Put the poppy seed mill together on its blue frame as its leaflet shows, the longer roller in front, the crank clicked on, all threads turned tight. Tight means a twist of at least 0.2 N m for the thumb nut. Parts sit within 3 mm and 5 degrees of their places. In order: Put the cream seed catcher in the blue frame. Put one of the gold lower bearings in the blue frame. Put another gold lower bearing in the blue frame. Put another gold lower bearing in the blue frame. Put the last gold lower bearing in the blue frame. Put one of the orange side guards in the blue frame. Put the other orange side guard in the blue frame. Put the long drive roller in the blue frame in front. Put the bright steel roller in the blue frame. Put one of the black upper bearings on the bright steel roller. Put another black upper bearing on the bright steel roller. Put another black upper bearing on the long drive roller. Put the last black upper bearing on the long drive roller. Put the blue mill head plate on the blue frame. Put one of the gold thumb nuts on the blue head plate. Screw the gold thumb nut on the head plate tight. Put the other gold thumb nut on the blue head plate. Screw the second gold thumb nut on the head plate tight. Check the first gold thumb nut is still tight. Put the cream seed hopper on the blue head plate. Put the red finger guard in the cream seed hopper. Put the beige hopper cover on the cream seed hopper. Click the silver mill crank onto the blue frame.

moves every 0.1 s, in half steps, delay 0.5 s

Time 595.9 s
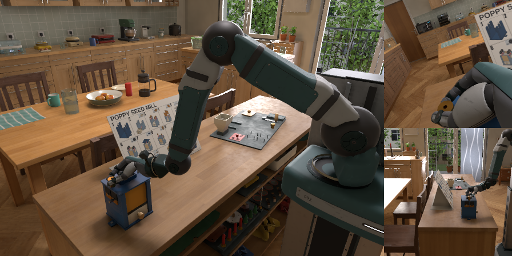C525 R437627425419549468463500593007t518530624i516559625m507545562e519521407

Rt497498500i499503500m500499507
R500488500t499501500m500501506
R500468500m500500504
R500454500
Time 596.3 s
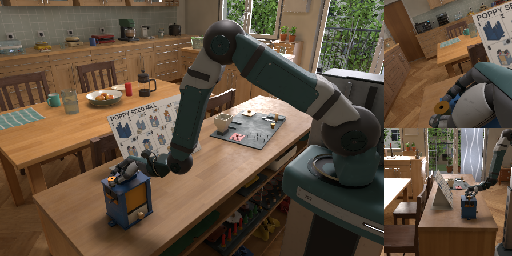C525 R438627426419549468463500593018t518524624i516567625m507545564e519521407

R500456500
R500468500
hold
hold
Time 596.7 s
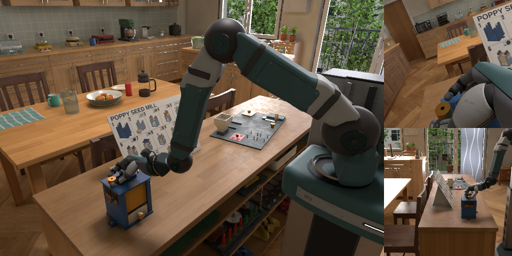C525 R438626426419550468463500593023t515521624i515573625m507543572e520520407

hold
hold
hold
Rt500496501i501505501m499500504
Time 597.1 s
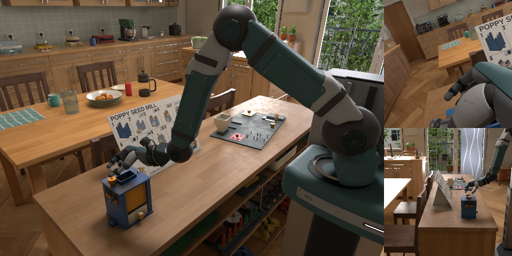C525 R438617426419550468463500593022t515521624i515573625m507543574e524513405

Rt500486502i502513502m498506523
Rt500475501i505524501m498528544
Rt500473498i507525498m501552543
Rt500480497i503514498m504551526
Ri503509498m501536507
Ri502504499m500518500
hold
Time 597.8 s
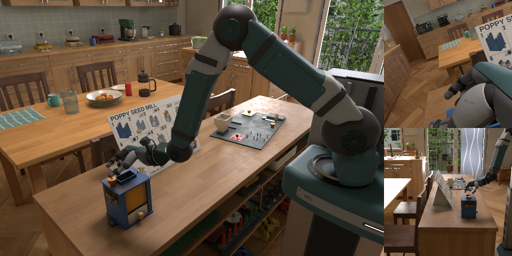C525 R438617426419550468463500593030t515516625i516579627m505543582e524513405

hold
R498498500511494493500t500510501i500494501m500494500
R498496498522488485500t500516501i500488501m500488500
R498494498531482476500t500515501i500487500m500488500
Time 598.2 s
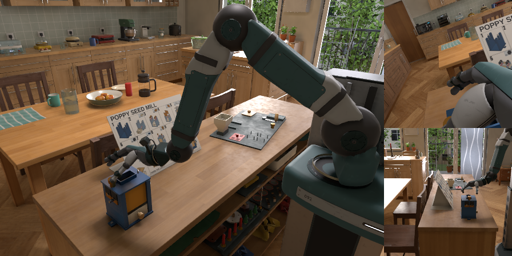C525 R438617426419550468463500593096t515489623i522604625m508598626e524513405

R498494498540476469500t500513500i500489500m500488500
R496494497547470466500t500513500i500488500m500488500
R494494497547466464500t500513500i500488500m500488500
R497496496547462464500t500512500i500489500m500488500
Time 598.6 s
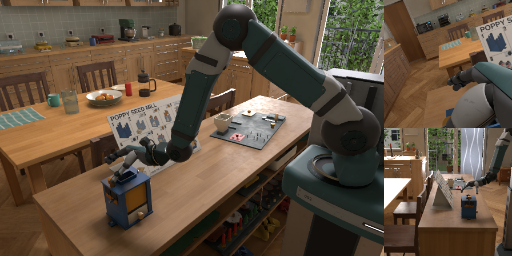C525 R438617426421552468461498592096t515490624i524604625m506605625e525512405

R497494496545460466500t500508500i500490500m500488500
R497496496543458465500t500502500i500498500m500498500
R497496496543456467500t501515497i499492499m500493498
R497498496541454467500t500504499i500496499m500497499
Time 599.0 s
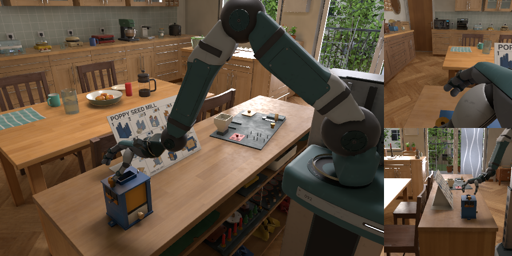C525 R438617425440576474443483581063t515509624i524587626m506588625e528507404

R497500496538454469500t501517496i499489498m500489498
R497500494536454472500t499494501i501501500m500500501
R499500494529458476500i501503501
R501500496523468481500
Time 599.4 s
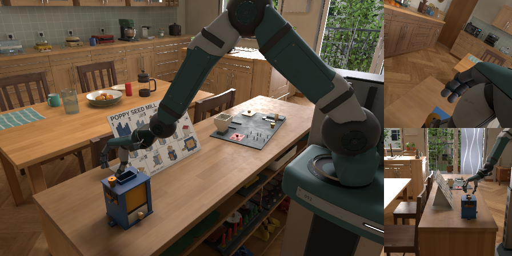C525 R439617425469595491418478552040t515520624i524575626m506575625e531504402

R500500498516478488500
R498500498507488493500
hold
hold
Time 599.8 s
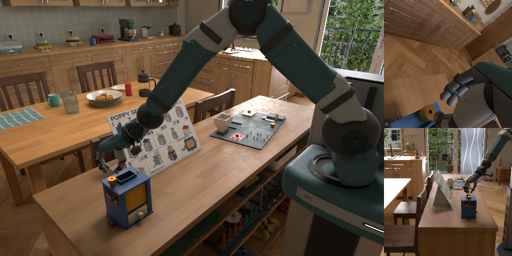C525 R439617425491599513402489515020t516532622i523567624m506568624e530504400

hold
hold
hold
R500500502
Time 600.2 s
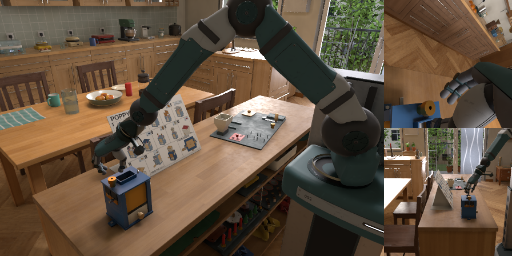C525 R439617425498597525400499496034t515522624i524571625m506572625e530504400

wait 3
R502512500
R502522500
R500526500
R500528500
R500528500
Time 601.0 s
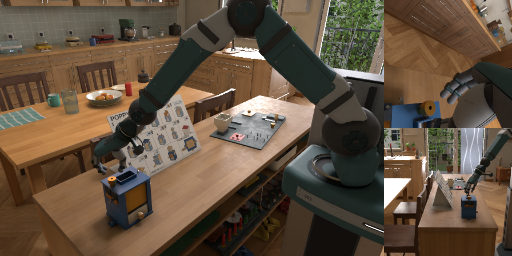C525 R439617425499597525400500496034t515522624i524571625m506572625e530505400

R500524500
R500514500
hold
hold
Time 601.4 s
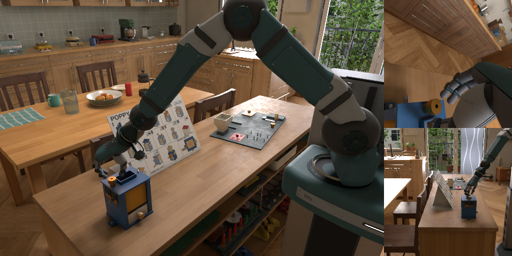C525 R439622425499597525400500496034t515522624i524571625m506572625e528506400

Rt501505500i500495500m500496500
hold
Ri500498500m500496500
Rt500504500i500501499m500496500
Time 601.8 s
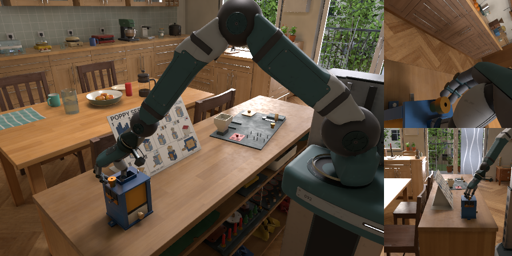C525 R439626425499597525400500496034t515522624i524571625m506572625e526509401

Rm500496500
Rt500504500i499500500m500495500
Rt500505500i499501500m500501500
hold
Rt500506500i500501500
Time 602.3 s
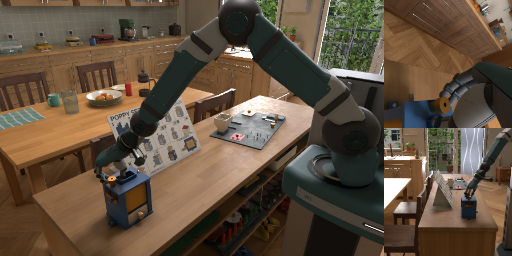C525 R439626425499597525400500496028t515526624i524570626m506568625e526509401

Rt500506499
Rt500507499
R498502500500500502500t500507499m500499500
hold
Rt500507499
R498504500
Rt500502500
Rt501513496i499493499m500493498
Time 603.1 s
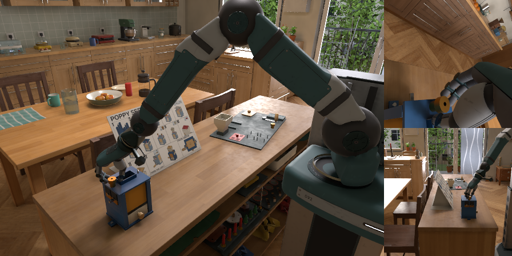C525 R440626425499597525400500496026t515529625i524572625m506568626e526509401

Rt503526488i499486497m499486494
Rt505536480i498481494m499481491
Rt505535481m499483492
Rt505535481i498482494m500483492
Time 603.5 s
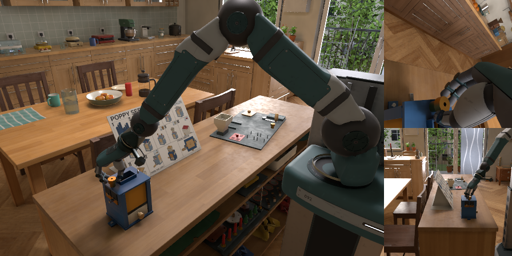C525 R439626425498597525400499496020t515535624i524572625m506567626e526509401

R498500500496506499500
R498498500490512501500
R498498500486518500500
R498500502482524502500
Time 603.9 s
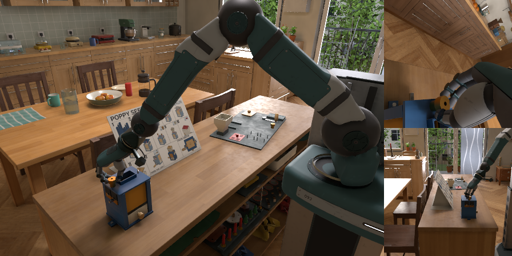C525 R440626426498597525400499497015t515537623i524570625m506564624e526509401

R498500502479528503500
R498498502479530503500
R499500504477530505500
R499500504479532505500
